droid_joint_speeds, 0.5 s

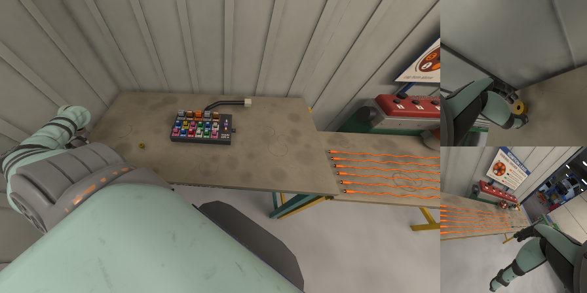R joints 37 136 -33 118 -91 60 -152, 354 -471 399, 0 0 -100, 91 -42 0, 81, tips 13 -10 103, 18 89 104, 3 90 105. L joints -28 64 25 55 69 -99 136, 2 805 29, 0 0 -100, 87 -49 0, 34, tips 13 -16 104, 18 -63 105, 3 -63 105. Torso joints 359. Base. Camera 63 43 599, 45 33 -83, 57 -82 -2

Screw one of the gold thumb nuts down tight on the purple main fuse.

[0.00, 0.00, 0.00, 0.00, 0.00, 0.00, 0.00, 0.00, 0.000, 0.000, 0.000, 0.000, 0.000, 0.000, 0.000, 0.000, 0.000, 0.02, -0.01, -0.02, -0.02, -0.02, 0.03, -0.01, 0.77, -0.002, -0.012, 0.000, 0.000, 0.017, 0.000, 0.000, 0.017, 0.000, 0.000, 0.000, 0.000, 0.000]
